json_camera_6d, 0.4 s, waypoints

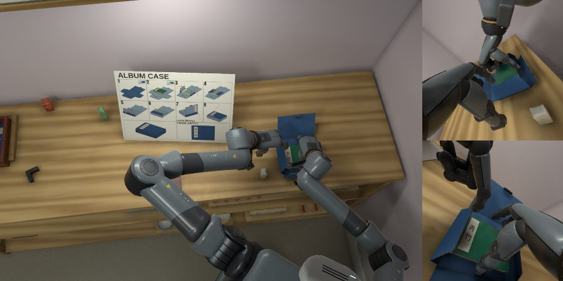R 339 47 1479, 1 35 94, 7 -94 34, 69, tips 17 -12 122, 29 105 124, 6 43 75, -13 40 67. L 224 34 1441, 19 31 93, -93 37 6, 51, tips 17 -1 122, 28 -92 124, 6 -44 75, -13 -41 67. Base. Camera 2209, 0 -38 -93
{"right": {"position": [0.339, 0.047, 1.479], "rotation": [-0.998, -0.059, 0.033, 0.067, -0.936, 0.345], "gripper": 0.069, "thumb": [0.017, -0.012, 0.122], "index": [0.029, 0.105, 0.124], "middle": [0.006, 0.043, 0.075], "ring": [-0.013, 0.040, 0.067]}, "left": {"position": [0.224, 0.034, 1.441], "rotation": [0.329, 0.874, -0.358, -0.926, 0.373, 0.059], "gripper": 0.051, "thumb": [0.017, -0.001, 0.122], "index": [0.028, -0.092, 0.124], "middle": [0.006, -0.044, 0.075], "ring": [-0.013, -0.041, 0.067]}, "base": [0.000, 0.000, 0.000]}

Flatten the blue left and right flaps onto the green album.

{"right": {"position": [0.382, 0.025, 1.433], "rotation": [-0.999, 0.044, -0.006, -0.043, -0.938, 0.343], "gripper": 0.071, "thumb": [0.017, -0.013, 0.122], "index": [0.029, 0.105, 0.124], "middle": [0.006, 0.044, 0.076], "ring": [-0.013, 0.039, 0.067]}, "left": {"position": [0.237, 0.031, 1.440], "rotation": [0.329, 0.874, -0.358, -0.926, 0.373, 0.059], "gripper": 0.056, "thumb": [0.017, 0.003, 0.123], "index": [0.028, -0.095, 0.125], "middle": [0.006, -0.044, 0.076], "ring": [-0.013, -0.040, 0.066]}, "base": [0.000, 0.000, 0.000]}
